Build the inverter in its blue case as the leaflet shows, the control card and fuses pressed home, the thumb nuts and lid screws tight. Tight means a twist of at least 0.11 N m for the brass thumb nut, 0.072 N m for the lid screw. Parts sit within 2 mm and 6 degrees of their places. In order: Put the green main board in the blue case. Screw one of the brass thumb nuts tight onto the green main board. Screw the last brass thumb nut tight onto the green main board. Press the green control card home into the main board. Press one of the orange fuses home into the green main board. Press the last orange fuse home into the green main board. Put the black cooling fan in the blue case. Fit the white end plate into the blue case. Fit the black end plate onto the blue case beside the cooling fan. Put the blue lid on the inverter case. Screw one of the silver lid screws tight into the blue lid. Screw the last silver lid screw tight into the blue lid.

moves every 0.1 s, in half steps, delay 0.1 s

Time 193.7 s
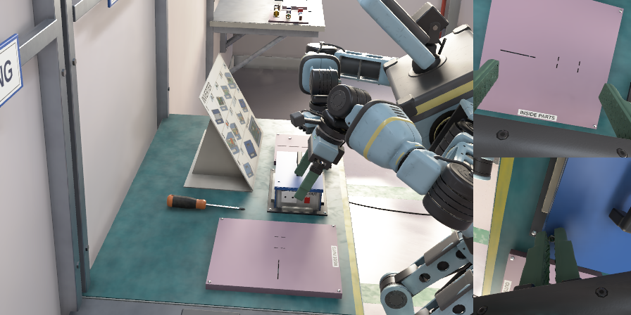C523 R562696709500600500403500475008e567648785 L540667604458590503507500600110e606639542

R502502501500618500500
R502502501500618500500e500492500
R502502501500618500500
R502502501500620500500
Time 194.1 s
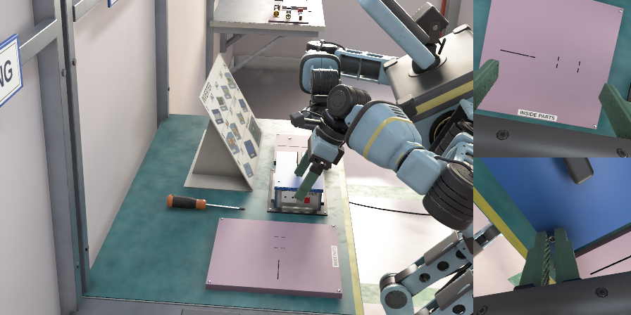C523 R562696709500600499419500559008e567647785 L540667604458591503507500600110e606639542

R502502501500620500500
R502502501500618500500e502490501
R502502501502618501500
R502502501502618501500
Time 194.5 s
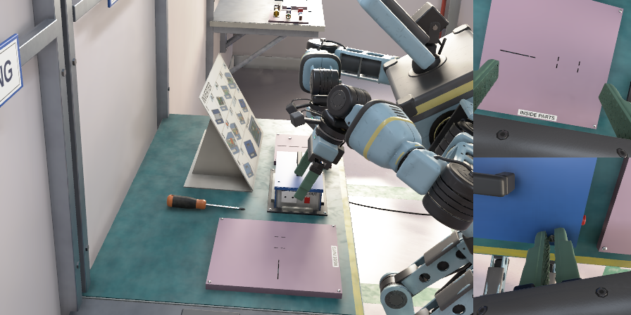C523 R561696709499600500495500600008e567645785 L540667604458590503507500600110e606638542

R502502501500618500500
R502502501500618500500
R502502501500620500500e500490500
R502502501500612500500
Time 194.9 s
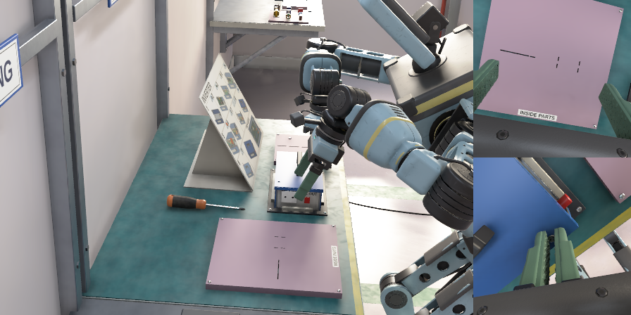C523 R561696709499600500574500567008e567644785 L540667604458591503507500600110e606639542

R503502500500570500500
hold
hold
hold
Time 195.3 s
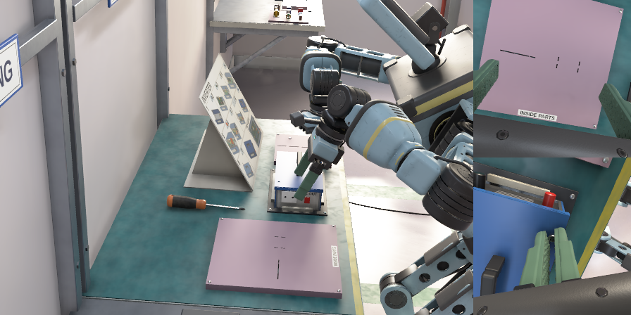C523 R562696709499600500591501541008e567644785 L540667604458590503507500600110e606639542

R500502500500500500510
hold
R500500500
hold
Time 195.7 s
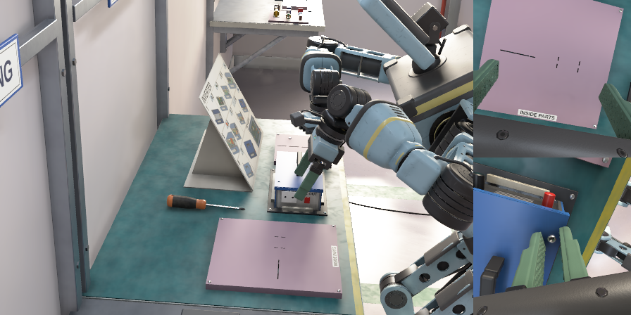C523 R562696709499600501591501541018e567644785 L540667604458590503507500600110e606639542

R500500500500472500500
R500500500500426500500
R500500500501394498500
R500500500501384498500e500502503
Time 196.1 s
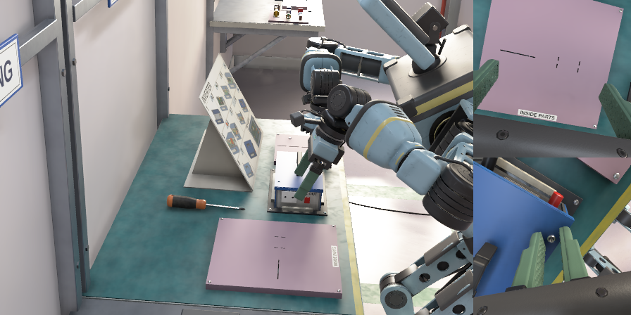C523 R562696709499600500563500578018e567645785 L540667604458591503507500600110e606639542

R500500500500382500500
R500500500498380499500
R500500500500380497500
R500500500501382498500e498502496
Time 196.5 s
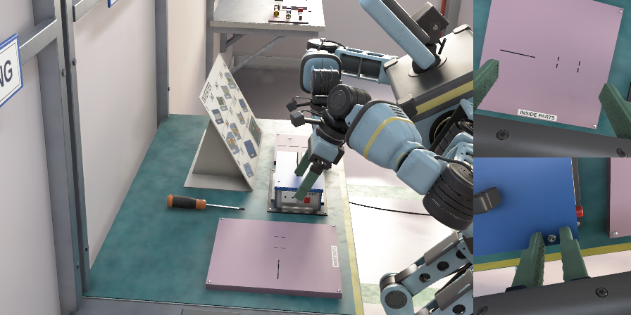C523 R562696709500600500479500598018e567646786 L540667604458591503507500600110e606639542

R501500498500382500500
R501500498500382500500
R500500500500382500500
R500500500501382498500e500500503
